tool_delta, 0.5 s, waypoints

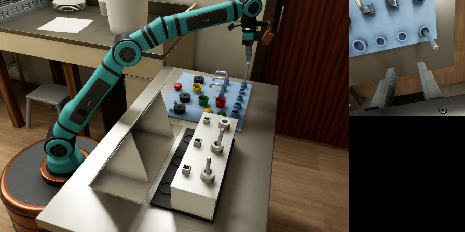R 362 544 1250, 15 99 -5, 31 0 95, 34. Base. Camera 748, 2 58 81, 100 -3 0

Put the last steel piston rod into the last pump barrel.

R503562531500498500500 B500501500
